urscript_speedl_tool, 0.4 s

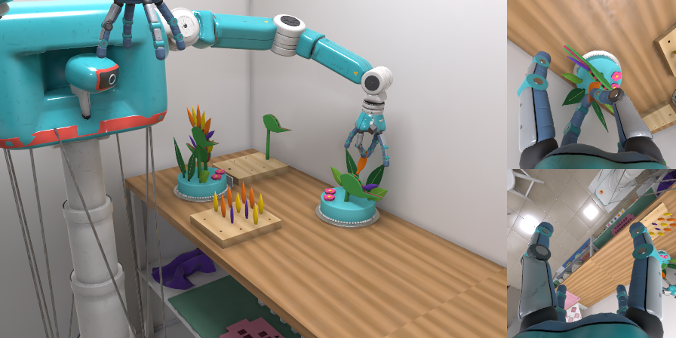R -193 135 907, 0 100 0, 83 0 56, 126, tips 0 -73 123, 72 0 123, 0 72 123, -72 0 123. L 319 506 1382, -5 100 5, -81 -1 -58, 0, tips 0 6 122, 75 0 122, 0 -5 122, -75 0 122. Base. Camera 738, 0 37 93, 100 1 0

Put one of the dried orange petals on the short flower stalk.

speedl(in_tool([0.000, 0.000, 0.000, 0.00, 0.00, 0.00]), a=5) # right
rq_move(0) # right
set_thumb([0.000, 0.000, 0.000]) # right
set_index([0.000, 0.000, 0.000]) # right
set_middle([0.000, 0.000, 0.000]) # right
set_ring([0.000, 0.000, 0.000]) # right
speedl(in_tool([0.003, -0.001, 0.004, 0.01, 0.00, 0.02]), a=5) # left
rq_move(255) # left
set_thumb([0.000, 0.000, 0.000]) # left
set_index([0.000, 0.000, 0.000]) # left
set_middle([0.000, 0.000, 0.000]) # left
set_ring([0.000, 0.000, 0.000]) # left
set_base([0.000, 0.000, 0.000])
